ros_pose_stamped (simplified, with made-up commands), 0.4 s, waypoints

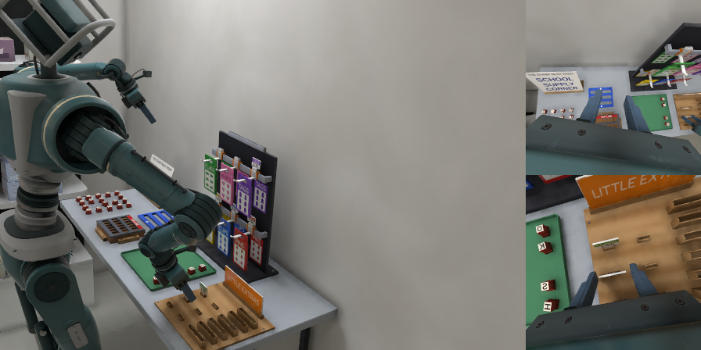R 319 -208 32, 50 0 -87, -1 -100 0, 57. L 443 325 415, 56 -16 -82, -27 -96 0, 40. Base. Camera -289 -1354 866, 56 76 -34, 82 -57 7
right_pose: {position: {x: 0.3190, y: -0.2082, z: 0.0322}, orientation: {x: 0.967, y: -0.003, z: 0.256, w: 0.001}}
right_gripper: {position: 0.0573}
left_pose: {position: {x: 0.4430, y: 0.3245, z: 0.4153}, orientation: {x: 0.944, y: -0.128, z: 0.300, w: 0.042}}
left_gripper: {position: 0.0396}
base: {forward: 0.0000, left: 0.0000, turn_left: 0.000}

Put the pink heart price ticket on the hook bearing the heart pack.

right_pose: {position: {x: 0.3190, y: -0.2082, z: 0.0282}, orientation: {x: 0.967, y: -0.003, z: 0.256, w: 0.000}}
left_pose: {position: {x: 0.4434, y: 0.3253, z: 0.4162}, orientation: {x: 0.944, y: -0.127, z: 0.300, w: 0.042}}
base: {forward: 0.0008, left: 0.0003, turn_left: 0.001}
